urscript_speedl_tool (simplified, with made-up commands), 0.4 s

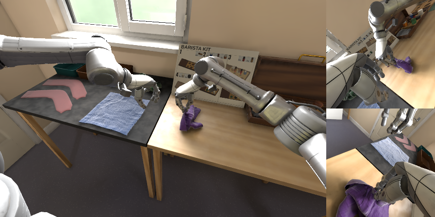R 104 474 532, 10 99 -1, -99 10 12, 0, tips 17 42 136, 26 55 136, 9 53 136, -11 44 64. L -55 372 456, 11 99 10, -71 15 -69, 34, tips 14 -26 134, 25 -76 135, 7 -76 135, -11 -43 71. Base. Head 17 41. Camera 549, 0 66 75, 100 0 0

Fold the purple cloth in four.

right: speedl(in_tool([0.002, -0.002, -0.028, 0.00, 0.00, 0.00]), a=5)
right: rq_move(255)
right: set_thumb([0.000, 0.000, -0.002])
right: set_index([0.000, 0.000, 0.000])
right: set_middle([0.000, 0.000, 0.000])
right: set_ring([0.000, 0.002, -0.005])
left: speedl(in_tool([0.000, 0.000, 0.000, 0.00, 0.00, 0.00]), a=5)
left: rq_move(171)
left: set_thumb([0.000, 0.000, 0.000])
left: set_index([0.000, 0.000, 0.000])
left: set_middle([0.000, 0.000, 0.000])
left: set_ring([0.000, 0.000, 0.000])
set_base([0.000, 0.000, 0.000])
set_head([0.00, 0.00])
